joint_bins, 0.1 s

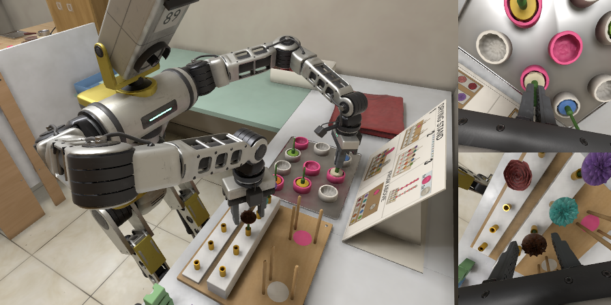R joints 112 15 -112 103 -71 70 -64, 383 -11 926, 0 0 -100, 57 82 0, 54. L joints 106 59 -120 86 -80 74 -121, 477 371 873, -1 0 -100, -56 83 0, 5. Torso joints 368. Base. Camera 655 -426 1489, -49 63 -60, 81 59 -4

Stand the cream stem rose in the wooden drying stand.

131 135 131 131 131 124 125 126 132 131 133 128 136 134 124 6 128 128 128 128
